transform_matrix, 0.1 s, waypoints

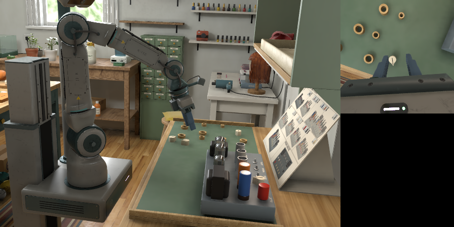R 413 133 95, 31 15 -94, 44 -90 0, 40. Base. Camera 545 -1118 496, -16 95 -28, 98 17 4
matrix: 0.843 0.437 0.315 0.413 0.410 -0.900 0.151 0.133 0.349 0.002 -0.937 0.095; gripper: 0.040
base: 0.000 0.000 0.000

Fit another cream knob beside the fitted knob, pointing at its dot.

matrix: 0.849 0.425 0.312 0.402 0.399 -0.905 0.148 0.144 0.345 -0.001 -0.938 0.075
